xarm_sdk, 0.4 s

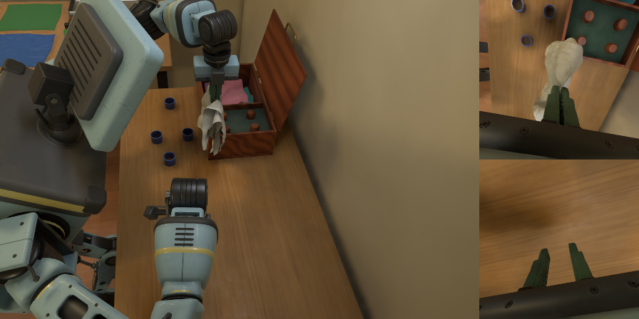R 391 -187 140, 0 0 -100, 1 100 0, 32. L 494 168 300, -1 0 -100, 100 -2 -1, 3. Base. Camera 366 -636 959, 17 65 -74, 98 -18 7
right.set_servo_cartesian([391.3, -187.3, 139.6, -179.9, -0.2, 179.2])
right.set_gripper_position(246)
left.set_servo_cartesian([494.4, 167.9, 299.7, -179.5, 0.1, 88.8])
left.set_gripper_position(20)
base.move(0.0, 0.0, 0.0)

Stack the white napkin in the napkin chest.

right.set_servo_cartesian([391.1, -186.7, 139.8, -179.9, -0.2, 179.2])
left.set_servo_cartesian([494.4, 168.4, 299.8, -179.5, 0.1, 88.8])
left.set_gripper_position(0)
base.move(-15.3, 59.6, 0.1)
